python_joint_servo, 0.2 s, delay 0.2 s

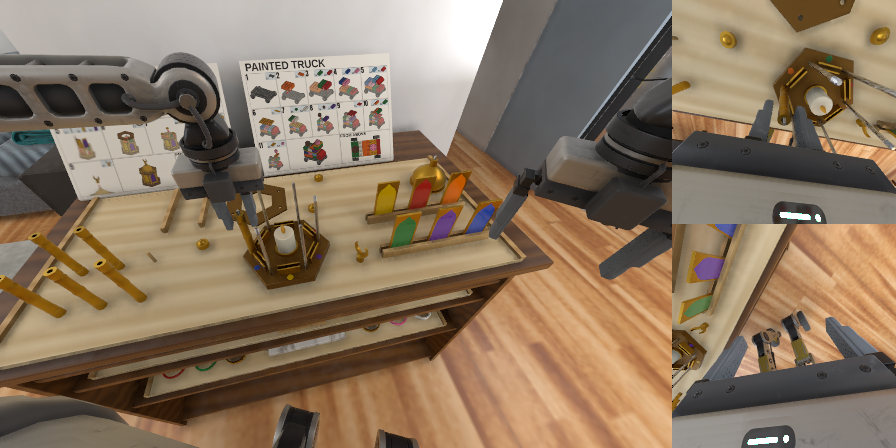R joints 113 55 -96 121 -73 94 -97, 359 -203 194, 0 0 -100, -31 -95 0, 110. L joints 110 60 -108 119 -81 85 -99, 379 241 128, 0 -1 -100, 41 -91 0, 30. Torso joints 354. Base. Head 12 46. Camera 119 17 428, 68 14 -72, 21 -98 0
right.servo_j([1.964, 0.968, -1.682, 2.112, -1.273, 1.636, -1.685])
right.gripper.move(0.110)
left.servo_j([1.928, 1.054, -1.890, 2.078, -1.414, 1.479, -1.726])
left.gripper.move(0.030)
torso.move(0.354)
base.move(0.000, 0.000, 0.000)
head.move(0.209, 0.801)

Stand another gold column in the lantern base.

left.servo_j([2.025, 1.087, -1.808, 2.066, -1.302, 1.617, -1.753])
head.move(0.211, 0.800)
